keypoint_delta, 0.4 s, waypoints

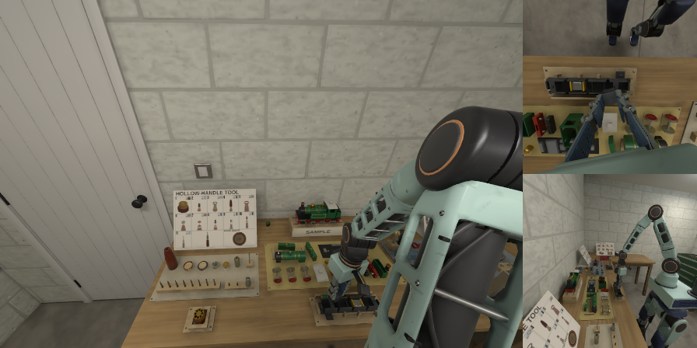R 267 656 341, 0 100 1, -95 0 -32, 26. Base. Camera 759, 0 48 88, 100 0 0

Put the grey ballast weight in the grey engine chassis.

R528498495493501489510501512 B500500500
